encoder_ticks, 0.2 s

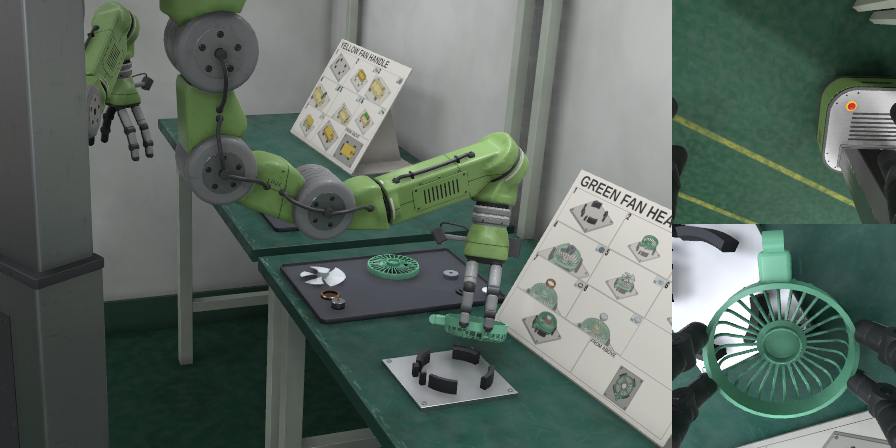R joints 30 3 51 52 96 155 47, 411 -469 65, -31 -14 -94, 81 47 -34, 87, tips 19 -53 147, 18 50 147, -18 50 147, -18 -54 147. L joints 35 -21 87 51 110 159 165, 407 425 156, 0 0 -100, 0 -100 0, 126, tips 18 74 147, 18 -74 147, -18 -74 147, -18 74 147. Torso joints 710. Base. Camera -843 -1190 745, 73 59 -35, 64 -76 5
2391,2078,2628,2634,3135,3817,2587,87,19,-53,147,18,50,147,-18,50,147,-18,-54,147,2448,1807,3038,2627,3304,3856,3928,126,18,74,147,18,-74,147,-18,-74,147,-18,74,147,710,0,0,2048

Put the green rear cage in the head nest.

2460,1937,2737,2736,3207,3796,2422,73,19,-37,147,18,25,144,-18,25,144,-18,-27,146,2449,1805,3039,2628,3304,3857,3927,126,18,74,147,18,-74,147,-18,-74,147,-18,74,147,710,0,0,2048
